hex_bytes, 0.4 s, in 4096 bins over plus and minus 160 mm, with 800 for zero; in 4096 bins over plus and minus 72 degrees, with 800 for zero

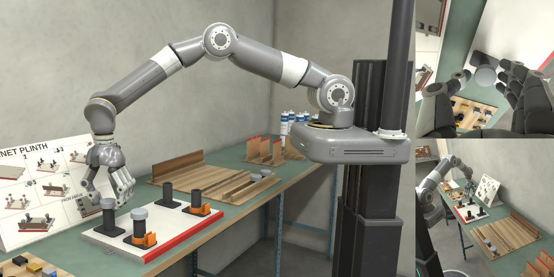R -301 422 1113, 2 100 0, 97 -2 -22, 58, tips 0 -42 176, 30 39 178, 0 39 178, -30 39 178. Base. Camera 535, 0 20 98, 100 -1 0

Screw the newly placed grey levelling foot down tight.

8008008008008017E3B8D8008A77E78007967FE8007947F68007917F3800800800
